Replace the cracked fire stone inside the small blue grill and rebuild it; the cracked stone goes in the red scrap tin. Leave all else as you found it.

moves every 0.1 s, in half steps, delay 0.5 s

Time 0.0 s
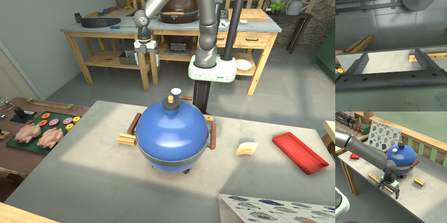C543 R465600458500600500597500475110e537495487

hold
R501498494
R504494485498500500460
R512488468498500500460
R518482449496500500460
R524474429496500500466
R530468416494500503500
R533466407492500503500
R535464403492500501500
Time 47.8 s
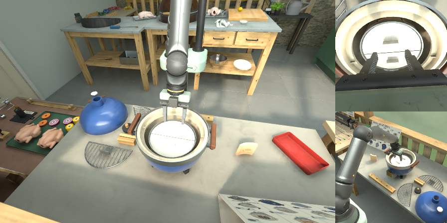C543 R499617356493597475597500476064e512512446

R500506500
R500502500
hold
R500500500500500500460
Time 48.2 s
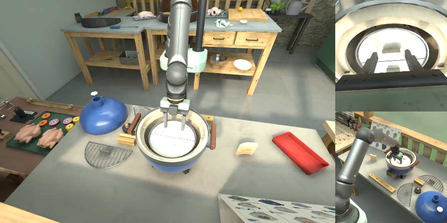C543 R499626356493597475597500476064e512516443

R500500500500500500460
R500500500500500500460
R500500500500502498490
R500500500500502500490
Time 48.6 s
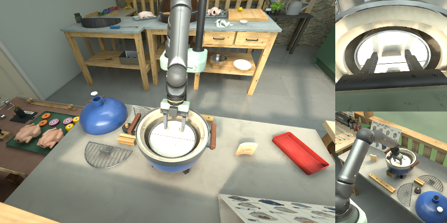C543 R499627356493597475597500476063e512516443

R500500500500500500490
hold
hold
hold
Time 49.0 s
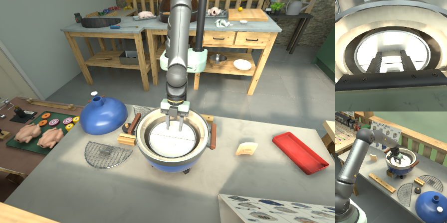C543 R499627356494597475597500475044e512516443

hold
hold
R500496500
R500490500
R500482500
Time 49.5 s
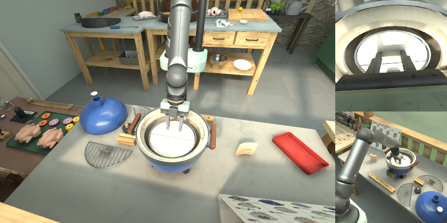C543 R499627356493597475597500475044e512516443

R502472500
R502458500
R504446501500502500500
R517436508500506500500
R536434514500512500500
R561440521500520500500
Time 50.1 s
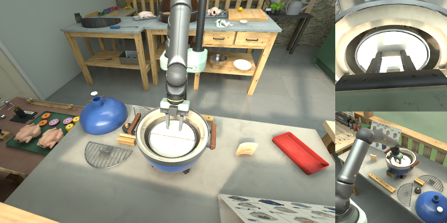C543 R499624356494597475597500475044e512515444

R580452528500526500500
R591466533500530502500
R593476535502532502500
R595490535500532500500
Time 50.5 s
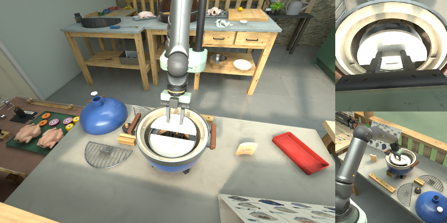C543 R502612357493597475596500472044e515508449

R595502535500532500500
R587514532500528500500
R576526525500524500500
R551536518500516500500
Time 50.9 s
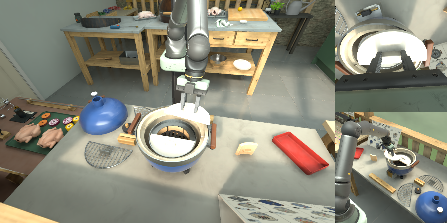C543 R520603363487597477588500453044e530504457

R528546511500508500500
R509560505
R502570502
R500574500
